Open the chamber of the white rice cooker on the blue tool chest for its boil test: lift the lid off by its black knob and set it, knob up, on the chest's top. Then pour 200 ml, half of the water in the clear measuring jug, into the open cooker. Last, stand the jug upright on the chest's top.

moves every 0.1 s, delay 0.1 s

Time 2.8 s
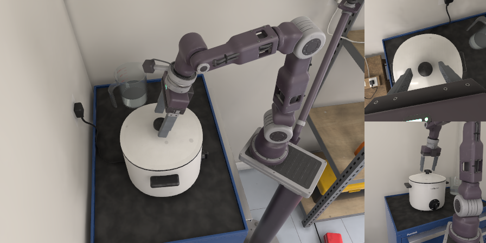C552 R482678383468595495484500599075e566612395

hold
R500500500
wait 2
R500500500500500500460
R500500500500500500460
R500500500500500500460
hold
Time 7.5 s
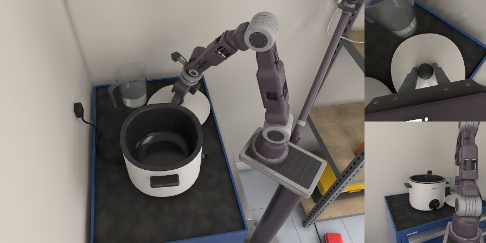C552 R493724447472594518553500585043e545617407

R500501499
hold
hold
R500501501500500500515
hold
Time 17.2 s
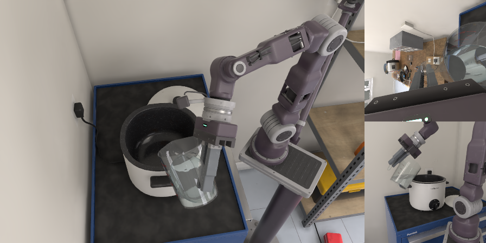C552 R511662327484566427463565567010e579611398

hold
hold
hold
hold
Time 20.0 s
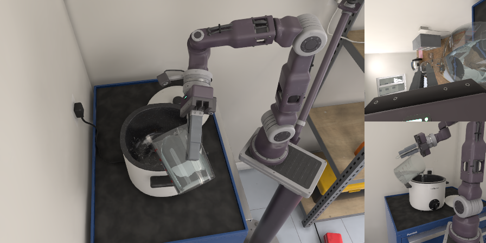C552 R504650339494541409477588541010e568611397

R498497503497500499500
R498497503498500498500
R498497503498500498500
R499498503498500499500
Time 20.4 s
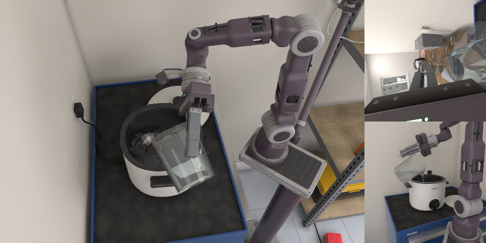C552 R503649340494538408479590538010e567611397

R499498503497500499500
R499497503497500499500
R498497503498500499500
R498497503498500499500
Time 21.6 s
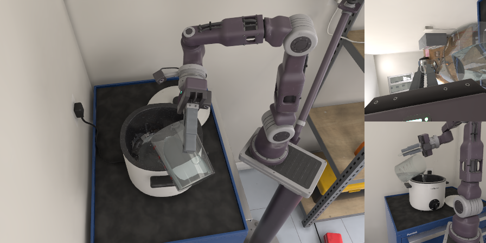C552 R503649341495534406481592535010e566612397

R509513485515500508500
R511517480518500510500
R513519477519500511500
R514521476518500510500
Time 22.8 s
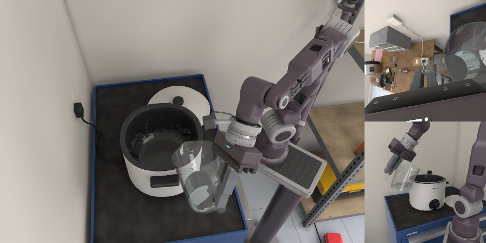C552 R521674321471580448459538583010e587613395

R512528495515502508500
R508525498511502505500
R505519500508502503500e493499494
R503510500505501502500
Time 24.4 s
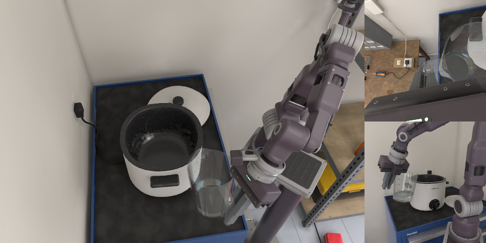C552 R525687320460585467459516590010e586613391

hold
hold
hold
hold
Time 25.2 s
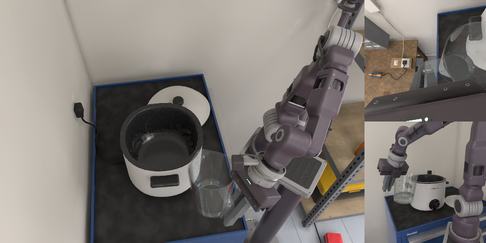C552 R525692320457586472461510591010e584613388

R502535503508504503500
R502542503509504503500
R501544504508504502500
R501539504
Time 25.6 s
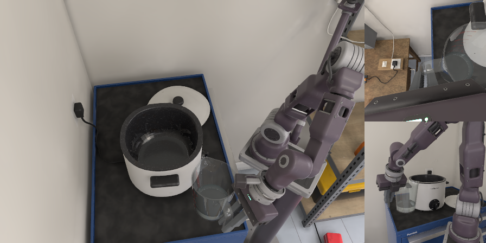C552 R526708321452586483465499594010e592618371

R501530503503502500500
R500520502
R500512501
hold
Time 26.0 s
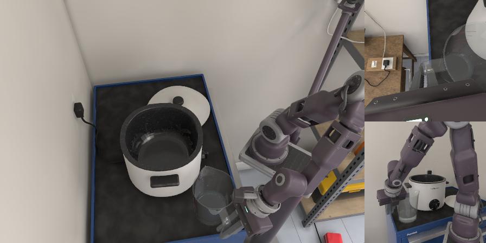C552 R526720322452587486468497595010e595623362

hold
hold
R500500500500500500525
hold
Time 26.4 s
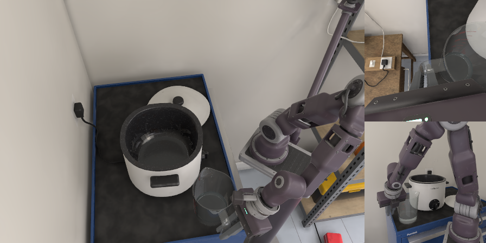C552 R526720322452587487468496595010e595623361

hold
hold
hold
hold
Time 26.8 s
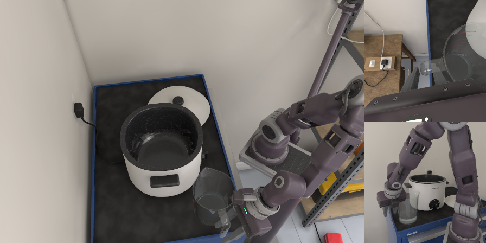C552 R526720322452587487468496595035e595623361

R503495501
R509485502
R514475503
R518468504
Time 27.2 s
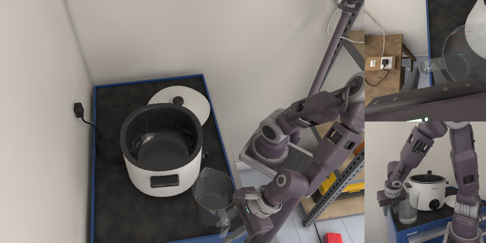C552 R528717322452587487467496594035e596620368

R520464505e495485543
R521459506e490486546
R520460506
R517466506
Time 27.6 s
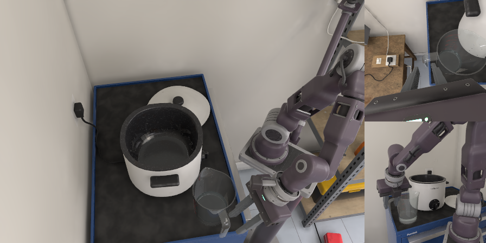C552 R536701324452587486467497594035e593615385

R512477504
R506488503
hold
R500500501500500500500
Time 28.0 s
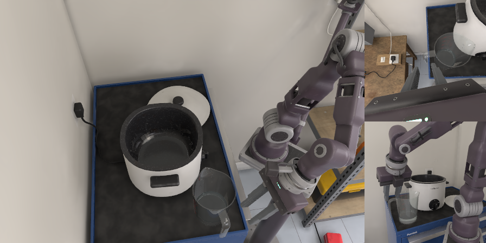C552 R540693326452587487467497594035e593614390

R500500500
hold
hold
hold
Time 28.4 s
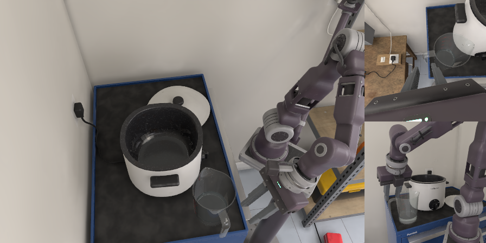C552 R540693326452587487467497594035e593614390

hold
hold
hold
hold
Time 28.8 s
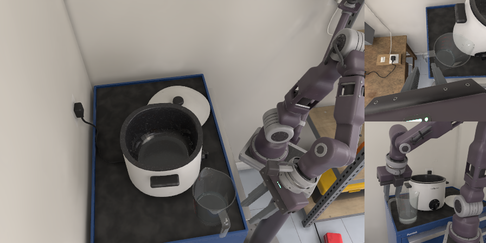C552 R540693326452587487467497594035e593614390

hold
hold
hold
hold
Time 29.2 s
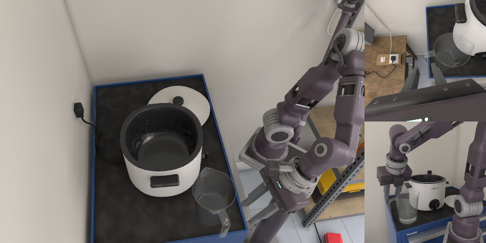C552 R540693326452587487467497594035e593614390

hold
hold
hold
hold
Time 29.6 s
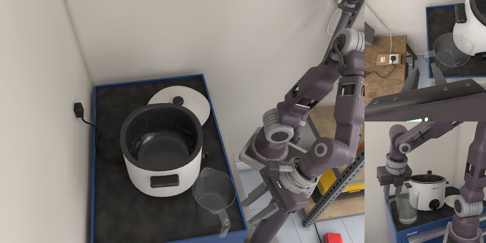C552 R540693326452587487467497594035e593614390

done
